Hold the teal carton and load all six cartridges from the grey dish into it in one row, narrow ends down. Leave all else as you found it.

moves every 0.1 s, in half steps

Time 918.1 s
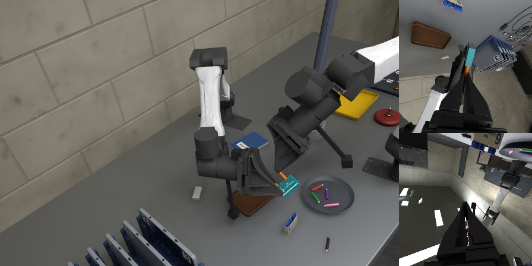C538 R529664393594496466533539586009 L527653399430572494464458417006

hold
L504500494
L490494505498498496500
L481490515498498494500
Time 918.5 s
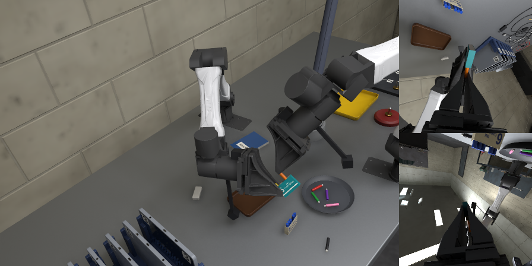C538 R529663393594496466533539586009 L527653399432573493464458417006

L483486513498498496500
L490486507496500500500
L498492500498500502500
L500494502
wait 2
L506498498
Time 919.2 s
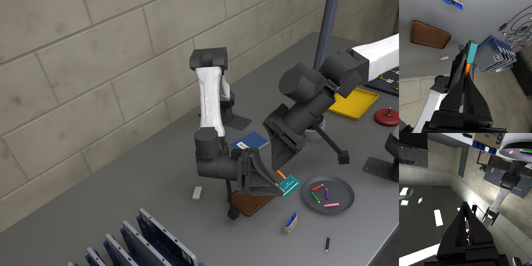C538 R529663393594496466533540586009 L525652400432573492464457417006

L512502493498502502500
L513508491
L513510489
L509508491
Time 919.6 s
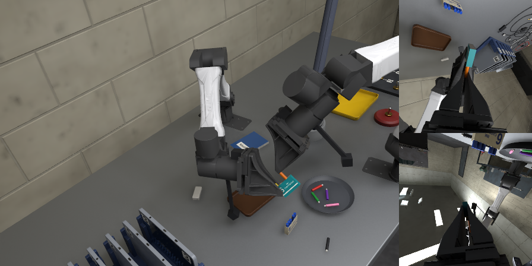C538 R529663393594496466533540586009 L527653399432573492463457418006

hold
L502500498
hold
L500502496
L497518490
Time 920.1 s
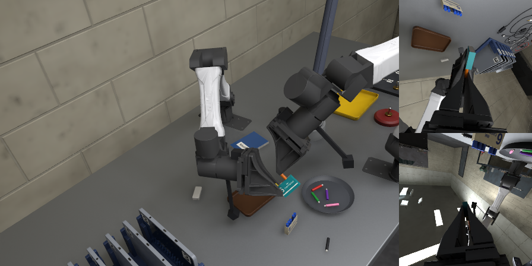C538 R529663393594496466533540586009 L527654399432573492463457418006

L495534484502500500500
L491540485502500498500
L489536487
L489528493
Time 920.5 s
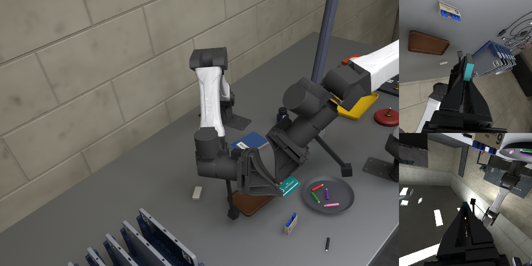C538 R529663393594496466533540586009 L526659397432573492464457417006

hold
hold
hold
L500512498500502500510
hold
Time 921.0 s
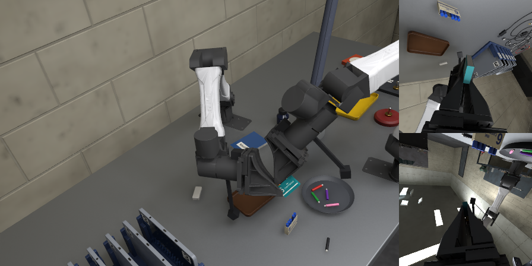C538 R529663393594496466533540586009 L526659396432573492464457417006

L500510498
L502510502502502498500
hold
hold
L499482516500502502500
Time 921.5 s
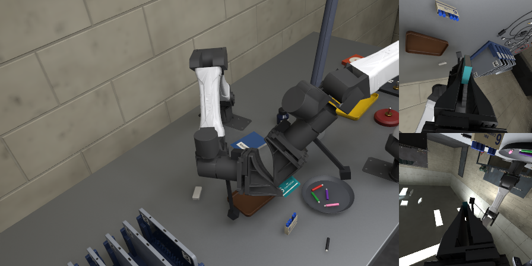C538 R529663393594496466533539586009 L526659396432573492464457418016

L500454530498500504500
L517434549498500502500
L534434564496506496500
L559492568490524473500
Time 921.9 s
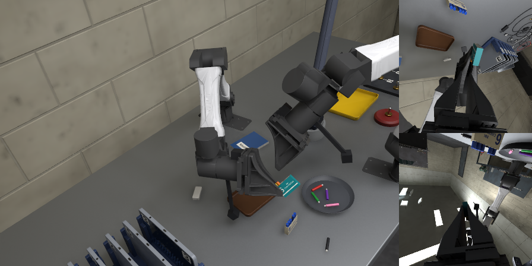C538 R528663393594496466533539586009 L528653403433573492462456418016

L574562565482542445500
L582606555477558427500
L585624547477566419500
L589626540481570419500
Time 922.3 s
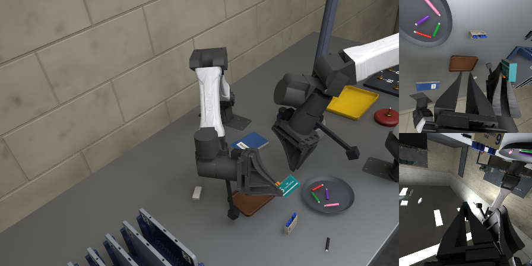C538 R529663393594496466533539586009 L540665412460591498428467439016

L590618534485568421500
L578604527490560435500
L561590518495548448500
L539576511498532468500
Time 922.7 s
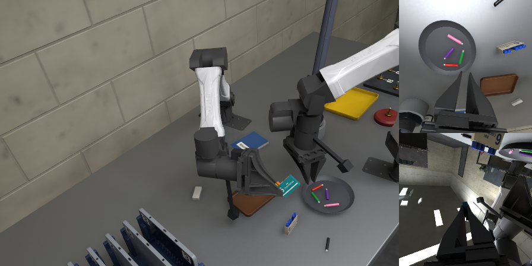C538 R528663393594496466533539586009 L553684418499600499404499474016

L524562504
L512542503
L506526502
hold
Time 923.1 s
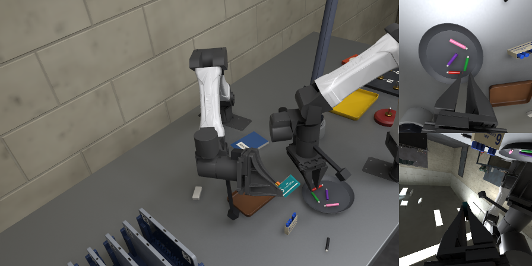C538 R528663393594496466533539586009 L555690418503600499403503477016

L502508500498502498500
hold
hold
L506522494500500498500
L507536489
